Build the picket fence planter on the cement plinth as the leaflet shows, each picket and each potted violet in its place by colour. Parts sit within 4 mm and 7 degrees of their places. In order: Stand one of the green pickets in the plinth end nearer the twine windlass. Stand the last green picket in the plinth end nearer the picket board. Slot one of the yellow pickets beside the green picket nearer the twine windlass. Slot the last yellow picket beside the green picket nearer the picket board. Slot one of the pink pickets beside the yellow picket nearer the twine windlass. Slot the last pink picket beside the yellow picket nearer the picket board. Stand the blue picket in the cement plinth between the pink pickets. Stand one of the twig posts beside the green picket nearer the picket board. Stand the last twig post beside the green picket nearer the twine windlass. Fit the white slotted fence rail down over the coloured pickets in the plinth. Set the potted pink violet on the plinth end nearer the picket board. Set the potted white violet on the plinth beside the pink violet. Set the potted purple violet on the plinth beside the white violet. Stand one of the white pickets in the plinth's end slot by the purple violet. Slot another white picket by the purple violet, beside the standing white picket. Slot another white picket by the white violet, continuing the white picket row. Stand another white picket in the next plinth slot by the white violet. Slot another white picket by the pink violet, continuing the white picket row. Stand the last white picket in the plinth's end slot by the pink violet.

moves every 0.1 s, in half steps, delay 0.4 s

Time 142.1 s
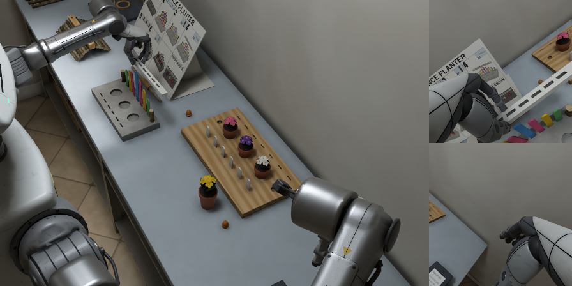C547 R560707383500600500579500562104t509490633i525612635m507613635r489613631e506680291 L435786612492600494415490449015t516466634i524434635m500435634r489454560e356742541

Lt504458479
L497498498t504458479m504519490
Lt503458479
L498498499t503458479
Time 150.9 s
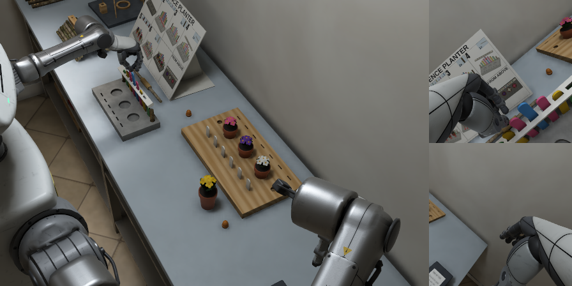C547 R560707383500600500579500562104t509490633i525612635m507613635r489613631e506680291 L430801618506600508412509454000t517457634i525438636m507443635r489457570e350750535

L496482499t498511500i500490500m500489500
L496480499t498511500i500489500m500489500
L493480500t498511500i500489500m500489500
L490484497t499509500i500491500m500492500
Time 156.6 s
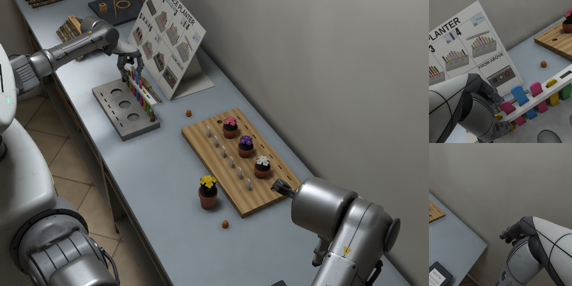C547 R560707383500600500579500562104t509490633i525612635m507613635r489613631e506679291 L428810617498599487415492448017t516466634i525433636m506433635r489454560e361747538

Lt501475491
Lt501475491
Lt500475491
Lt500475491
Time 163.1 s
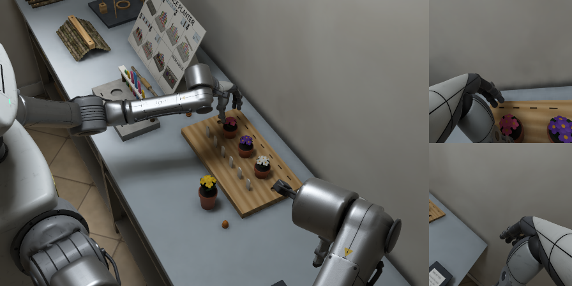C547 R560707383499600500579500562104t509490633i525612635m507613635r489613631e506680291 L517803565518598490450500413063t512489634i526410635m507409635r489457571e412763515

L496550499
L497538498
L497526500
L497512500
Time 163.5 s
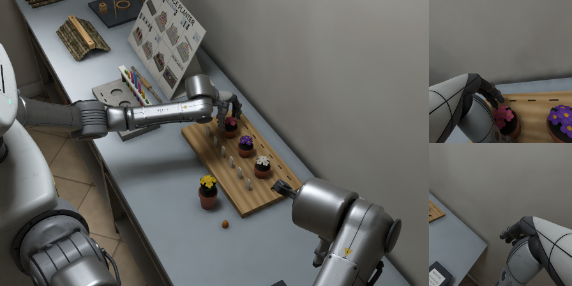C547 R560707383500600500579500562104t509490633i525612635m507613635r489613631e506680291 L517815565517598489450499414063t512489634i526410635m507409635r489457571e413764513

hold
hold
hold
hold
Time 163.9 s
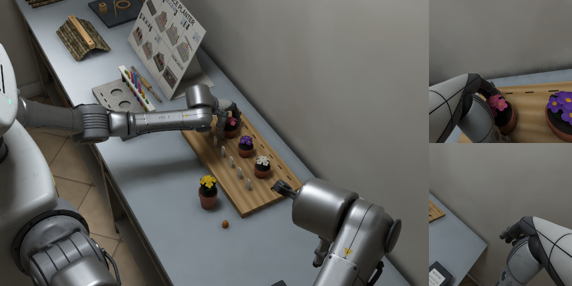C547 R560707383500600500579500562104t509490633i525612635m507613635r489613631e506680291 L517823565517598489450500414063t512489634i526410635m507409635r489457571e415765510

Lt500497500i500502500m500502500
Lt501494500i500505500m500505500
Li500505500
Lt501496500i500505500m500505500
Lt501496500i500505500m500505500
Li500505500m500505500
Lt501496500i500505500m500505500
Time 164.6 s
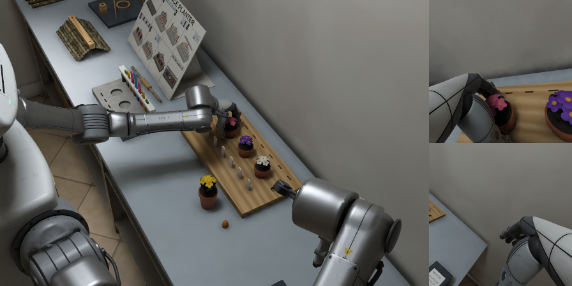C547 R560707383499600500579500562104t509490633i525612635m507613635r489613631e506680291 L517823565518598490450500413058t513486634i526412635m507411635r489457571e415765510

Lt501497500i500505500m500505500
Lt501496500i500502500m500505500
Lt500501500i500499500m500505500
Lt500499500i500501500m501500500
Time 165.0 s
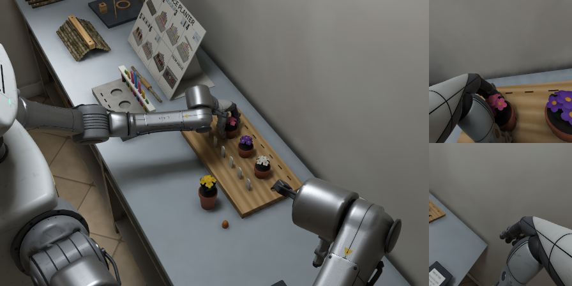C547 R560707383499600500579500562104t509490633i525612635m507613635r489613631e506680291 L517823565518598490450500413046t513481634i526419635m506418635r489457571e415765510

Lt501492499i499506499m500503499r500500499
Lt501483497i499509499m500506498r500500497
Lt502479496i499510498m499509497
L497496500t501480496i499510498r500500497
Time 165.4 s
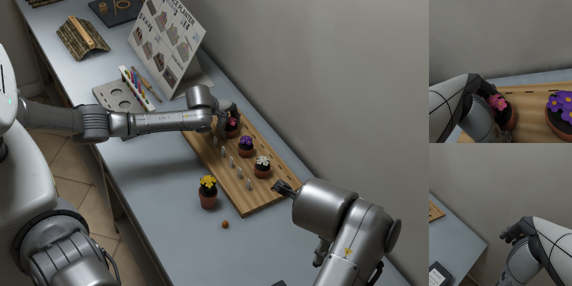C547 R560707383499600500579500562104t509490633i525612635m507613635r489613631e506680291 L517823565518598490450500413043t513480634i526420636m507423636r489457571e415765510

L497482500t501480496i499512498m500510497r500500497
L496464499t501481496r500500497
L493444500500496500500t501481496r500499497
L488428503500492500500t501480495r500499497
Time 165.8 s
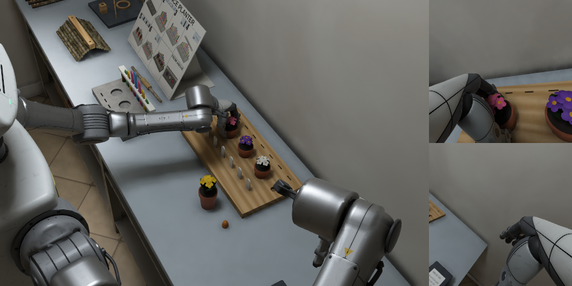C547 R560707383499600500579500562104t509490633i525612635m507613635r489613631e506680291 L517823565517598490450500413038t514477634i526422635m506424635r489457568e415765510

L476414505500490500500t501480495r500499497e485490524
L460408507499488502500t501481495e475490526
L439418512500484503500t501481496r500499498e465498524
L422432517500484503500t501481496
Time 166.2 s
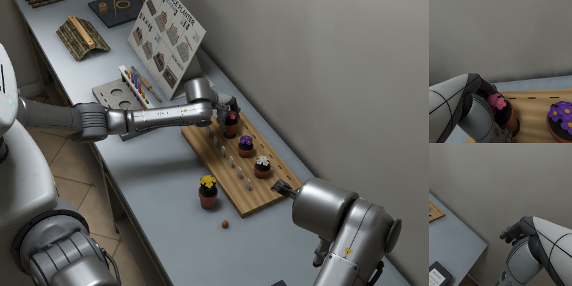C547 R560707383499600500579500562104t509490633i525612635m507613635r489613631e506680291 L516814565518598490452500412037t514477634i526422636m507424635r489456564e413765511

L408454519499482502500t501481496r500498499
L399472522499480502500t501481496
L394488521500480503500t501481496
L392494521500480503500t501481496
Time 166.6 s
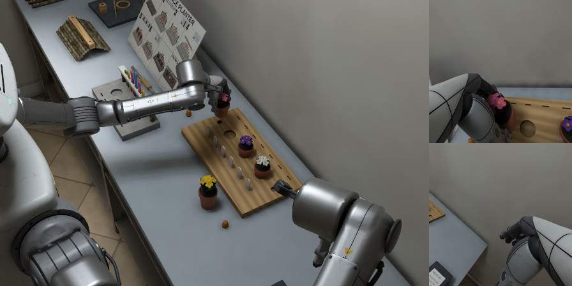C547 R560707383499600500579500562104t509490633i525612635m507613635r489613631e506680291 L507796567518598493461501408037t514477634i526422636m507424635r489455561e407765516

L392498521500478503500t501481496
L393500523500478503500t501481496
L393500523500480503500t501481496e433510500
L393500523500480503500t501481496e433506500
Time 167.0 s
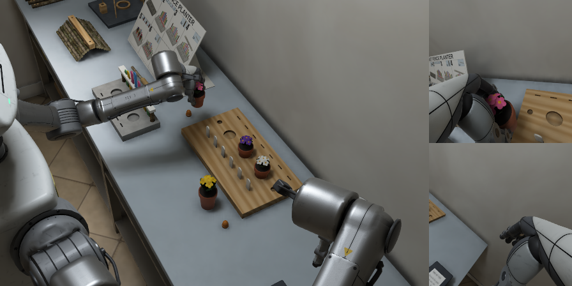C547 R560707383499600500579500562104t509490633i525612635m507613635r489613631e506680291 L486791572519598496475501403037t514477634i526422636m507424635r489453560e393769518

L390500523500480503500t501481496
L392502521500482503500t501481496
L394508521500482503500t501481496
L403520520500484503500t501481496
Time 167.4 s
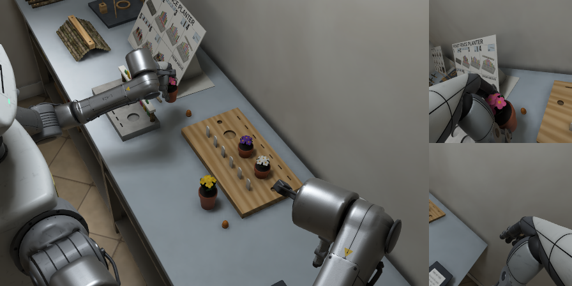C547 R560707383499600500579500562104t509490633i525612635m507613635r489613631e506680291 L463791577518598499490501401037t514477634i526422636m507424635r489453560e378773517

L424548515499486502500t501481496
L450574510499488502500t501481496e466514472
L475590504t501481496
L490588500502498501500t501481496
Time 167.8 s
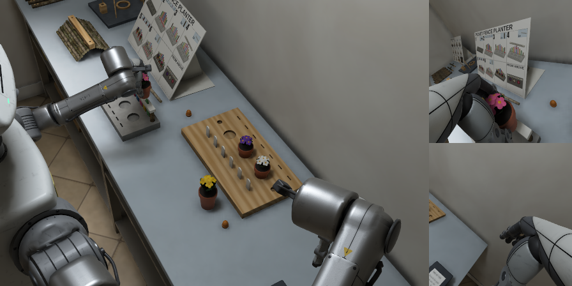C547 R560707383499600500579500562104t509490633i525612635m507613635r489613631e506679291 L441792582517598502504502400037t514477634i526422636m507424635r489453560e363775514

L496570499t501481496
L498548499t501481496
L498524499t501481496
Lt501481496
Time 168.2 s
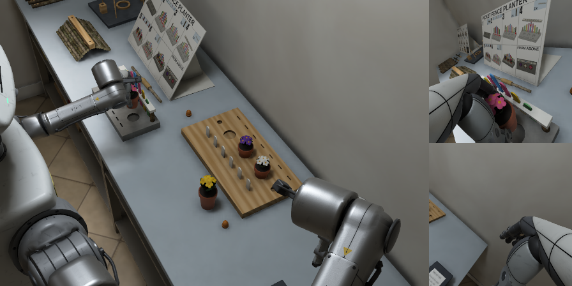C547 R560707383499600500579500562104t509490633i525612635m507613635r489613631e506679291 L432809583516599502510501401037t514477634i526422636m507424635r489453560e355778508

Lt501481496
L498498499t501481496
Lt501481496i498512497
Lt501481496
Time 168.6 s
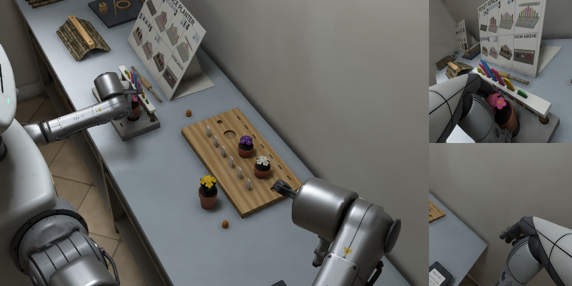C547 R560707383500600500579500562104t509490633i525612635m507613635r489613631e506679291 L432818583516599503510502401037t514477634i526422636m507424635r489453560e355781505

Lt501481496
L498498499t501481496i499511498
Lt501481496
Lt501481496
Lt501481496
Lt501481496
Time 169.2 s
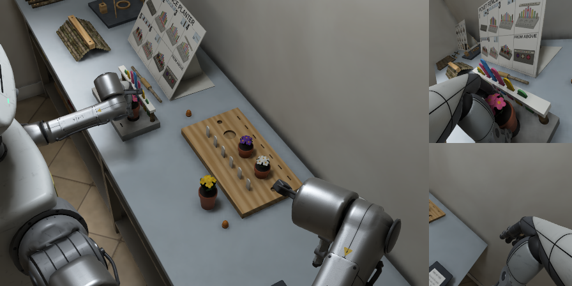C547 R560707383499600500579500562104t509490633i525612635m507613635r489613631e506679291 L432818583516599503510502401037t514477634i526423635m507425635r489453560e355781504

L498502499t501481496
L498506499500500497500t501481496
L496510499499500494500t501481496
L494510498499498494500t501481496
L496508499t501481496
L498508499501500498500t501481496
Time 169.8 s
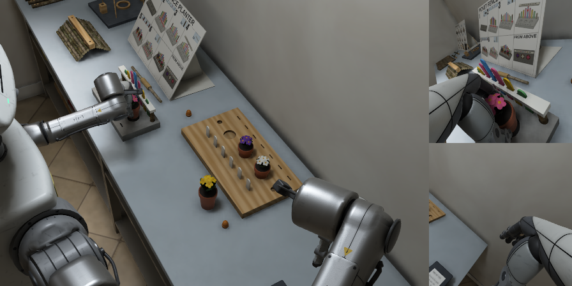C547 R560707383500600500579500562104t509490633i525612635m507613635r489613631e506679291 L432818583516599503510502401037t514477634i526423636m507425635r489453560e355781504

L498510499t501481496
L497510500t501481496
L497508500t501481496
L497508500t501481496
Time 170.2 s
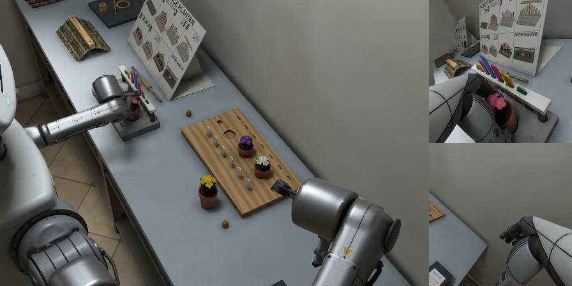C547 R560707383500600500579500562104t509490633i525612635m507613635r489613631e506679291 L432820583519598503511501401037t514477634i526423636m507425635r489453560e354782503

Lt501481496
Lt501481496
Lt501481496
Lt501481496
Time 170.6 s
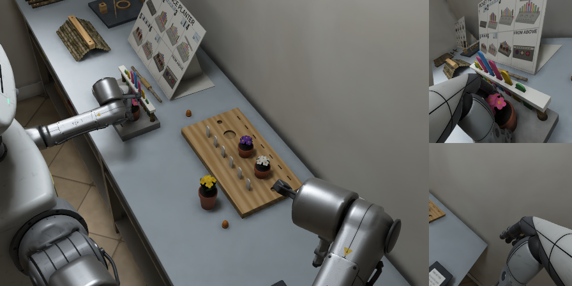C547 R560707383499600500579500562104t509490633i525612635m507613635r489613631e506679291 L432822583519598503511501401037t514477634i526423636m507425635r489453560e354782502

L497502500t501485497i498508498m500507498
Lt500495499i499503499m500502499
Lt500501500i500499500m500499500
hold
Li500499500m500499500
Lt500501500i500499500m500499500
